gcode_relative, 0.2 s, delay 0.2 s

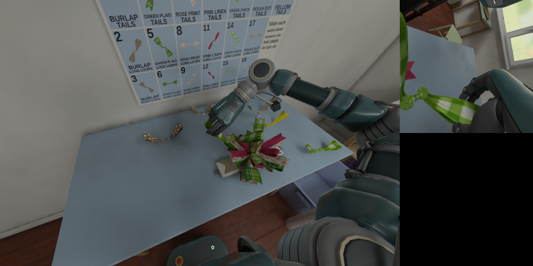R 439 -180 1043, 34 37 -86, -68 73 5, 34, tips 15 19 124, 23 68 126, 6 69 125, -10 43 56, -22 42 51. Base. Head -17 49. Camera 127 -28 1408, 63 -19 -75, -30 -96 0

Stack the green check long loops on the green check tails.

G91 G1 X-7.9 Y-25.2 Z11.2 A-0.1 B0.1 C-1.9 S19.3
